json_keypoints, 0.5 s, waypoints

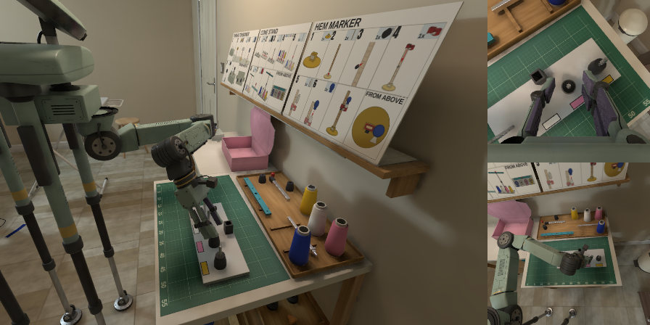R 544 -350 82, 41 -29 -86, -58 -82 0, 48. Base. Camera 442 -892 549, 29 85 -43, 95 -31 4
{"arm": {"points": [494.5, -315.1, 185.6, 563.2, -322.4, 81.9, 524.2, -378.0, 82.1]}, "base": [0.0, 0.0, 0.000]}

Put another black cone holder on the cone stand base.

{"arm": {"points": [526.1, -298.9, 221.6, 598.4, -299.8, 118.6, 557.8, -363.9, 118.6]}, "base": [-0.1, 0.0, 0.000]}
